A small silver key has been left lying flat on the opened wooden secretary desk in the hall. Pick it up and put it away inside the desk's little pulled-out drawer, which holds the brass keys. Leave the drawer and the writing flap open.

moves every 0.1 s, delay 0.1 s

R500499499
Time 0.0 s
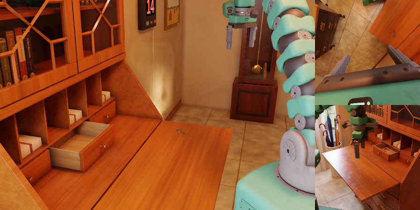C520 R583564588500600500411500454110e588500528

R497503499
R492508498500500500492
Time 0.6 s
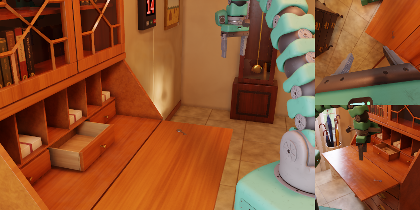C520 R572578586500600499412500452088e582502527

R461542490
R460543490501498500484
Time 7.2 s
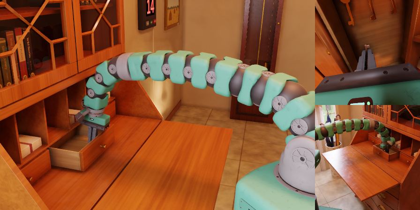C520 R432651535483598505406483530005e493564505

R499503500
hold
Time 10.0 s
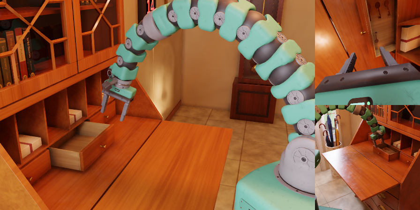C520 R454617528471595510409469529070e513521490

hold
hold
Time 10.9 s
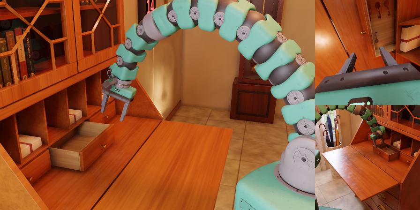C520 R454617528471595510409469529070e513521490

done
